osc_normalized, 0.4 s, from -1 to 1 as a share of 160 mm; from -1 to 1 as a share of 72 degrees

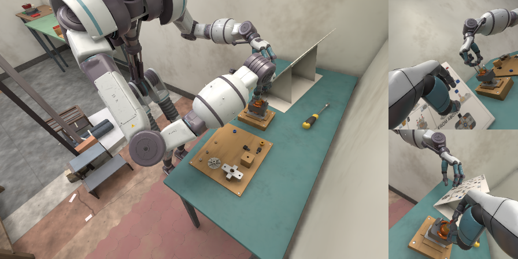R 574 190 956, 1 9 -100, 0 100 9, 3, tips 25 40 134, 27 72 136, 8 55 81. L 498 394 958, 53 -31 -79, -67 41 -61, 40, tips 21 -28 153, 30 -89 155, 6 -89 154. Base. Camera 802 -479 1524, -48 45 -76, 78 62 -12

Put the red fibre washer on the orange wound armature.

[0.000, 0.002, -0.105, 0.000, 0.000, 0.000, 1.00, 0.000, 0.000, 0.000, 0.000, 0.000, 0.000, 0.000, 0.000, 0.000, 0.000, 0.000, 0.000, 0.000, 0.000, 0.000, 0.31, 0.000, 0.000, 0.000, 0.000, 0.000, 0.000, 0.000, 0.000, 0.000, 0.000, 0.000, 0.000]
